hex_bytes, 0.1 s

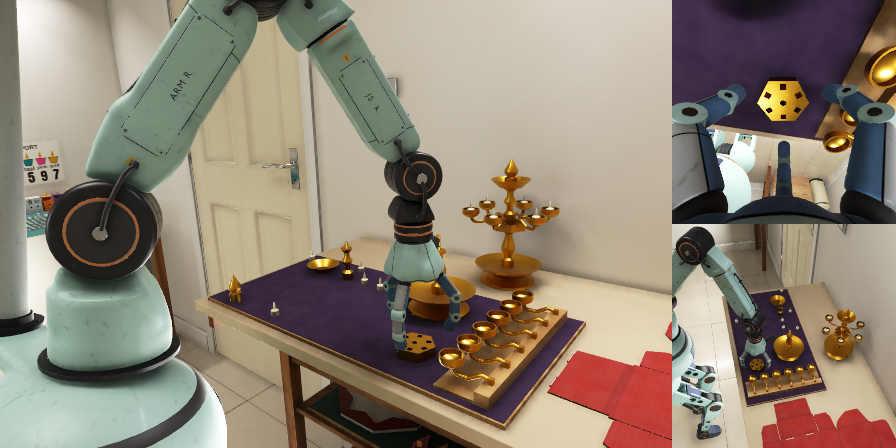R 111 358 688, 0 100 0, 49 0 -87, 96, tips 0 -56 147, 48 28 147, -49 28 147. Base. Camera 418, -1 25 97, 100 6 0

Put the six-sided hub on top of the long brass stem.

800800800800800800525800800800800800800800800800800800800
